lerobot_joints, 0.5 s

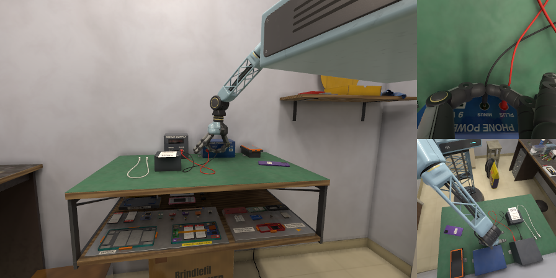R joints 22 76 36 70 -48 46 -54, 886 -25 865, 4 5 -100, 21 98 5, 0, tips 0 -14 158, 30 118 163, 0 8 161, -30 119 162. Torso joints 695. Camera -81 423 1076, 92 -38 -12, -38 -92 1
{"j1.pos": 22.3, "j2.pos": 76.2, "j3.pos": 36.5, "j4.pos": 69.7, "j5.pos": -47.6, "j6.pos": 46.1, "j7.pos": -53.9, "grip.pos": 0, "thumb_x.pos": 0.0, "thumb_y.pos": -14.3, "thumb_z.pos": 158.2, "index_x.pos": 30.3, "index_y.pos": 118.3, "index_z.pos": 162.6, "middle_x.pos": 0.0, "middle_y.pos": 8.1, "middle_z.pos": 160.6, "ring_x.pos": -30.3, "ring_y.pos": 118.7, "ring_z.pos": 162.2, "t1.pos": 695.0}

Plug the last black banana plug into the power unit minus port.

{"j1.pos": 22.4, "j2.pos": 75.9, "j3.pos": 36.4, "j4.pos": 70.3, "j5.pos": -48.7, "j6.pos": 44.9, "j7.pos": -53.0, "grip.pos": 0, "thumb_x.pos": 0.0, "thumb_y.pos": 1.9, "thumb_z.pos": 148.4, "index_x.pos": 30.3, "index_y.pos": 109.1, "index_z.pos": 168.9, "middle_x.pos": 0.0, "middle_y.pos": -17.0, "middle_z.pos": 142.9, "ring_x.pos": -30.3, "ring_y.pos": 104.1, "ring_z.pos": 172.2, "t1.pos": 696.4}
